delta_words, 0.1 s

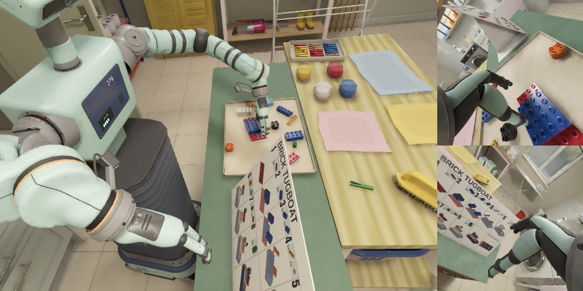R -112 396 149, 0 100 0, 98 1 -22, 81, tips 13 -10 103, 18 89 104, 3 90 105. L 89 693 715, 0 100 0, -20 0 98, 72, tips 12 3 104, 20 -81 107, 5 -82 105. Base. Camera 748, -8 74 67, 99 11 0

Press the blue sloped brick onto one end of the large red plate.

R right 0 tipaway 0 L right 16 up 3 away 16 ccw 4 close 1t500500500i500498498m500500500 B500500500
